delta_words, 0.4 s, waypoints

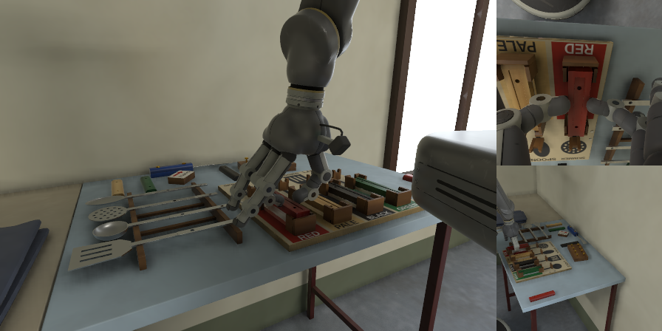R 68 199 478, -12 99 9, -89 -7 -44, 21, tips 0 -24 158, 30 108 170, 0 20 160, -30 95 176. Camera 248, -1 26 97, 100 2 0

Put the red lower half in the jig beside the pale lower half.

R down 15 close 14t500505498i500501500m500492496r500500500
